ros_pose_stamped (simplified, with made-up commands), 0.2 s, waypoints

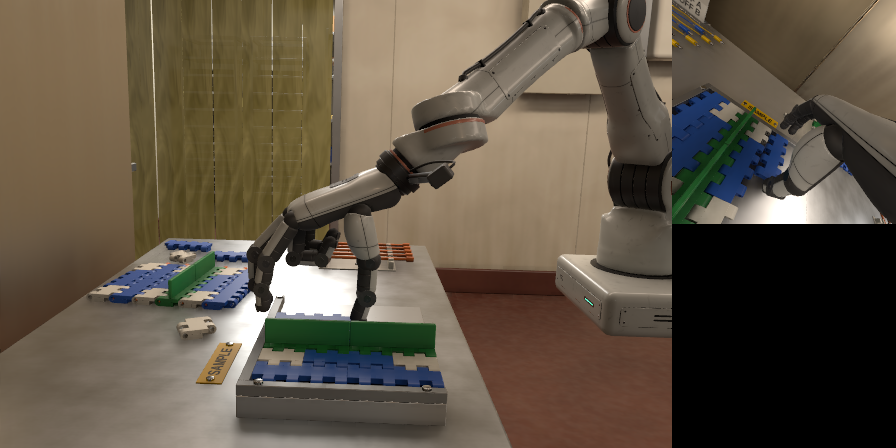R 668 432 57, 15 0 -99, 99 1 15, 104, tips 21 4 177, 34 129 178, 9 129 178, -14 57 93, -30 55 84. Base. Camera 605 1213 315, 4 -98 -19, -100 -5 2
pose: {position: {x: 0.6677, y: 0.4318, z: 0.0568}, orientation: {x: 0.700, y: 0.710, z: 0.052, w: 0.053}}
gripper: {position: 0.1041}
thumb: {thumb_x: 0.0211, thumb_y: 0.0036, thumb_z: 0.1767}
index: {index_x: 0.0339, index_y: 0.1289, index_z: 0.1780}
middle: {middle_x: 0.0092, middle_y: 0.1293, middle_z: 0.1777}
ring: {ring_x: -0.0142, ring_y: 0.0571, ring_z: 0.0931}
little: {little_x: -0.0301, little_y: 0.0555, little_z: 0.0838}
base: {forward: 0.0000, left: 0.0000, turn_left: 0.000}

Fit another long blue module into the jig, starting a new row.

pose: {position: {x: 0.6657, y: 0.4308, z: 0.0570}, orientation: {x: 0.700, y: 0.710, z: 0.054, w: 0.055}}
gripper: {position: 0.1039}
thumb: {thumb_x: 0.0211, thumb_y: 0.0035, thumb_z: 0.1767}
index: {index_x: 0.0338, index_y: 0.1291, index_z: 0.1780}
middle: {middle_x: 0.0092, middle_y: 0.1295, middle_z: 0.1777}
ring: {ring_x: -0.0144, ring_y: 0.0570, ring_z: 0.0927}
little: {little_x: -0.0297, little_y: 0.0556, little_z: 0.0839}
base: {forward: -0.0001, left: -0.0001, turn_left: 0.000}
